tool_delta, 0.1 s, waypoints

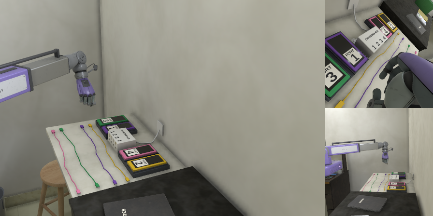R -341 635 1491, -10 98 16, 55 19 -82, 8, tips 17 29 104, 18 67 105, 6 36 87, -9 32 78, -18 32 70. Base. Camera 781, 1 39 92, 100 -3 0

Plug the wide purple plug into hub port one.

R495497515502502512501t500499500i500500499m500500499r500499499l500501501 B500500500
